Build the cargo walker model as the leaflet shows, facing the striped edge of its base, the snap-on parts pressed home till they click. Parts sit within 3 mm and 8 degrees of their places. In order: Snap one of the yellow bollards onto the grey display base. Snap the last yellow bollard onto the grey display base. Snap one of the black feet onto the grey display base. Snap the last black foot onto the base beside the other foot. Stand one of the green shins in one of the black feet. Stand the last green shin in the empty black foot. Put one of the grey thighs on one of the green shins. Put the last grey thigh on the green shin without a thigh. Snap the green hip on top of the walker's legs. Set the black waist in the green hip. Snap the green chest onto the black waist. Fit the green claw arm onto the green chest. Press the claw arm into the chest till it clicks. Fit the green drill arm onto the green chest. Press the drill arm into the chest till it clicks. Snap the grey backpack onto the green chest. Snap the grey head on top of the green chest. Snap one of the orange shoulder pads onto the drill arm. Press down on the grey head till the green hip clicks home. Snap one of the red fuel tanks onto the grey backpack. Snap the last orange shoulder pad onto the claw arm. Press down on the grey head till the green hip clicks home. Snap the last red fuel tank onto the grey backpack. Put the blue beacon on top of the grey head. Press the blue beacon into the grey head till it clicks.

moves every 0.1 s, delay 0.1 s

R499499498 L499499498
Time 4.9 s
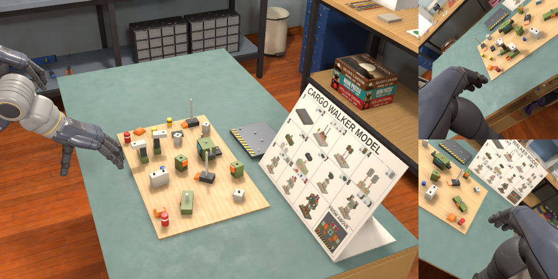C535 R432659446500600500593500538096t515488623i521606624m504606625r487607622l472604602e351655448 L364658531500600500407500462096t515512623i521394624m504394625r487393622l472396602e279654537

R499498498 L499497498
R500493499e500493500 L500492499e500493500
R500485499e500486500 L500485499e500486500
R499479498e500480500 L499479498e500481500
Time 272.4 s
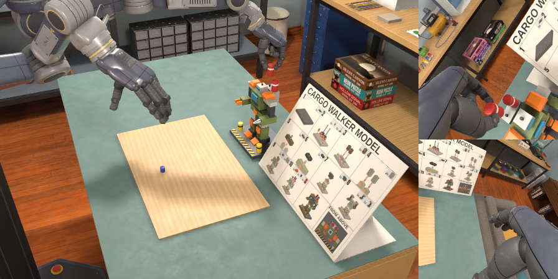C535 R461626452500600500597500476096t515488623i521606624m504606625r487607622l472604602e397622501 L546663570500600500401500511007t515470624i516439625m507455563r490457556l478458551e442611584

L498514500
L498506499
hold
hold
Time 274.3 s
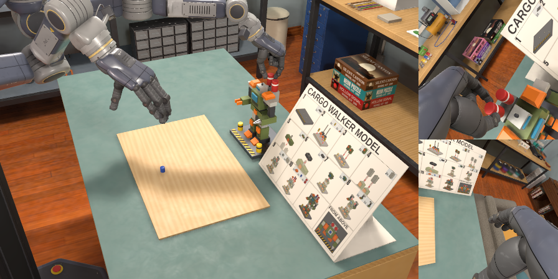C535 R461626452500600500597500476096t515488623i521606624m504606625r487607622l472604602e397622501 L546669570502600500401502511007t516470624i516439625m507455563r490457556l478458551e441615585

L498502499t500487496
L498502499
hold
hold
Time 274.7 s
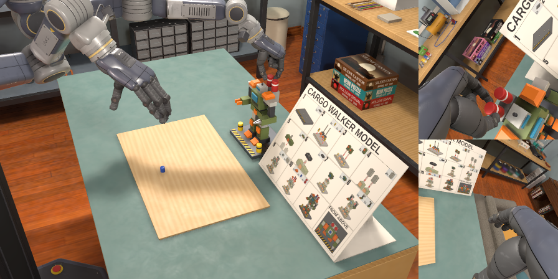C535 R461626452500600500597500476096t515488623i521606624m504606625r487607622l472604602e397622501 L546670570502600500401502511007t515470624i516439625m507455563r490457556l478458551e442616585

L498499499
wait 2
L498499499t502483495i503517494
L498502498t503472489i505528487m500500501r500501501
L498506498t504464484i507535481
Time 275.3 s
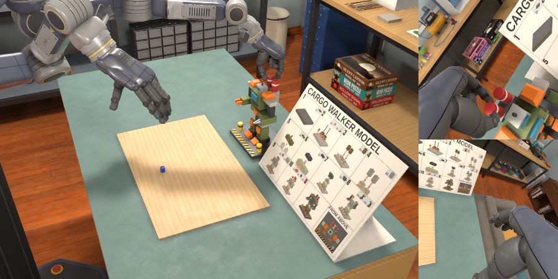C535 R461626452500600500597500476096t515488623i521606624m504606625r487607622l472604602e397622501 L546671570502600500401502511007t515469624i516440625m507455563r490457556l478458551e442616585

L497508497t505464483m499500500
L497509497t505464483i507535480m500500499r500499499
L498510497
L498511497
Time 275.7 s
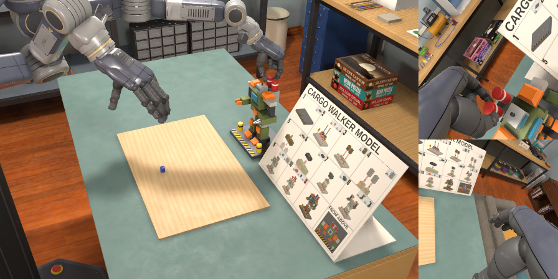C535 R461626452500600500597500476096t515488623i521606624m504606625r487607622l472604602e397622501 L546671570503600500401503511006t514468624i516440625m507455563r490457556l478458551e442616584

L498512497
hold
L498512497
hold
hold
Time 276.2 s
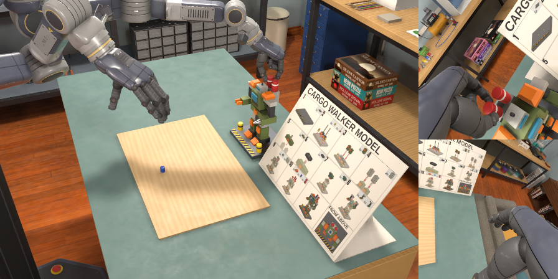C535 R461626452500600500597500476096t515488623i521606624m504606625r487607622l472604602e397622501 L546671570503600500401503511006t514468623i516440625m507455563r490457556l478458551e442617584

L497508498500500501500t502481494i503519493
L496504498500500500500t501500500i500501500
L496504499t500502500i500499500
L496503499t500503500i500498500
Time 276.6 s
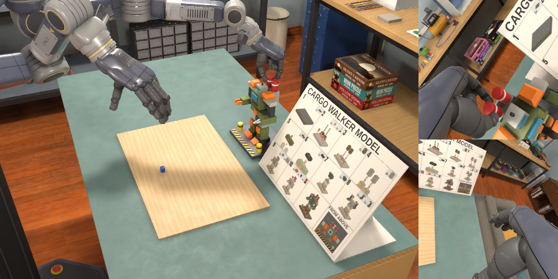C535 R461626452500600500597500476096t515488623i521606624m504606625r487607622l472604602e397622501 L546672570503600500401503511009t514470624i515438625m507455563r490457556l478458551e441617586

L497499498t500503500i500497500
L497491498t501506500i500494500m500500502r500501502l500501501
L496479498i500494500m500503504r500500504l501502505
L495470498m500500505r500501505l500501503
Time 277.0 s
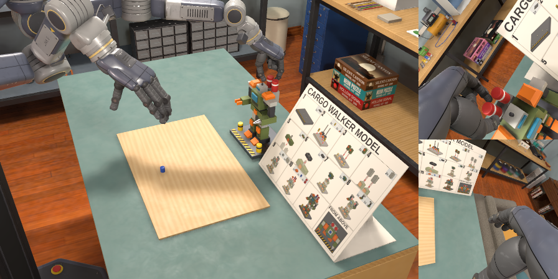C535 R461626452500600500597500476096t515488623i521606624m504606625r487607622l472604602e397622501 L545668570503600500401503511016t515475624i515432625m507456565r490457558l478459553e440615587

L488472493501502500500t500501501m499500506r500503505l501502505
L479482488502504500500m499500506r500503504l500501504e489487515
L469499483503506500500m500501505r500502503
L462515479503507500500r500500502l500500502
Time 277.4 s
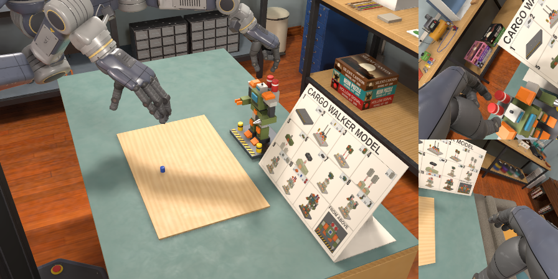C535 R461626452500600500597500476096t515488623i521606624m504606625r487607622l472604602e397622501 L537661565503600503401503517018t515476625i515430626m506457572r490460563l478461558e435610594

L459526476503507500500m500500502r500500502
L458529475503508500500e483507515
L457530475503508500500e484506513
L457530475503508500500r500499501
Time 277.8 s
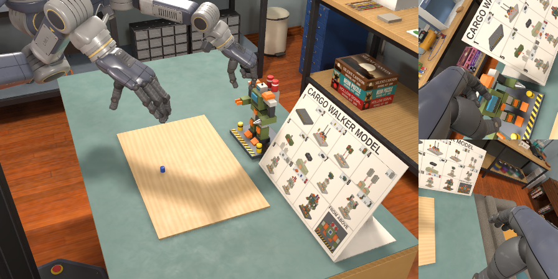C535 R461626452500600500597500476096t515488623i521606624m504606625r487607622l472604602e397622501 L519674555505600508404502528018t515476625i515430626m506457574r490460565l478461559e426612602

L457530476503508500500
L458529476503507499500
L458530476504507499500
L458530476504508499500e492518502
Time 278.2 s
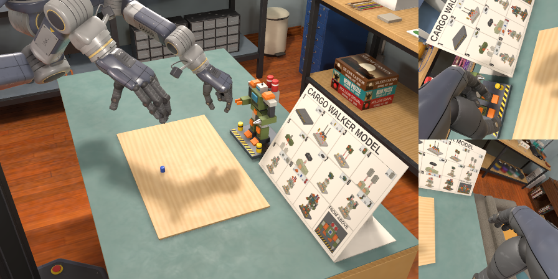C535 R461626452500600500597500476096t515488623i521606624m504606625r487607622l472604602e397622501 L500688545507599512408502539018t515476625i515430626m506457574r490459566l478461559e420619605

L457530475503508499500e492519501
L457530476503508500500e491525499
L458530476504508499500e490530497
L458529476504507499500e489532496
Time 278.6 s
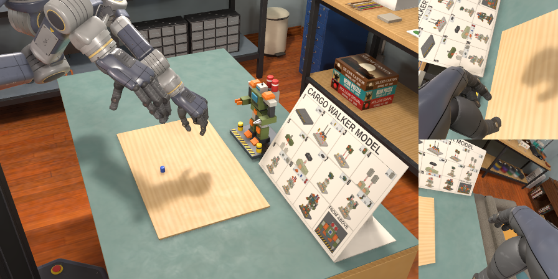C535 R461626452500600500597500476096t515488623i521606624m504606625r487607622l472604602e397622501 L482701534511598516414501550018t515476625i515430626m506457574r490459566l478461559e415631605

L458529476503507499500e488532494
L459529477503508498500e488529493
L464525479503507498500
L471520484502505499500
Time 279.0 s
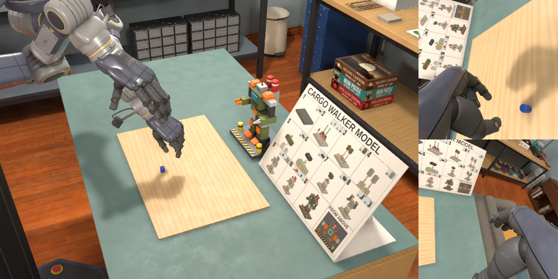C535 R461626452500600500597500476096t515488623i521606624m504606625r487607622l472604602e397622501 L464714524515597520420501559018t515476625i515430626m506457574r490459566l478461559e410644602

L481512490501503500500
L491506495501502500500
L496502498
hold
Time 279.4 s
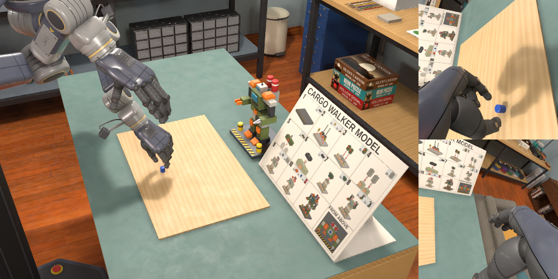C535 R461626452500600500597500476096t515488623i521606624m504606625r487607622l472604602e397622501 L459718522516597520422500562018t515476625i515430626m506457574r490459566l478461559e408648601

hold
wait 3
L500500500
hold
hold
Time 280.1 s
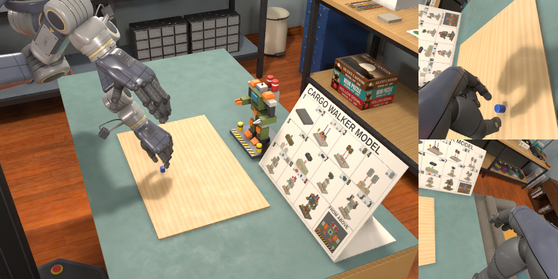C535 R461626452500600500597500476096t515488623i521606624m504606625r487607622l472604602e397622501 L460718522516597520422500562018t515476625i515430626m506457574r490459566l478461559e408647601

hold
L500504499t501496499i500503499
L500510499t501491498i501507498m500500499r500500498l500500499
L500511499t500497500i500502500m500499501r499500500l500500501
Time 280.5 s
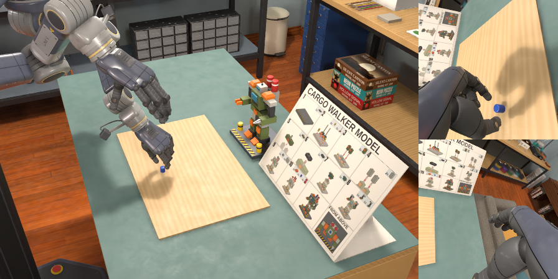C535 R461626452500600500597500476096t515488623i521606624m504606625r487607622l472604602e397622501 L460720522516597520422500562013t515473624i516433625m506457573r490459566l478461559e408649600

L499510499t500494499i500505499m500500499r500500499l501500499
L498506499t501491498i501509498m500500497r500500497l501500497
Lt500504501i499498501m500500501r500500501l500500501
Ll500500502
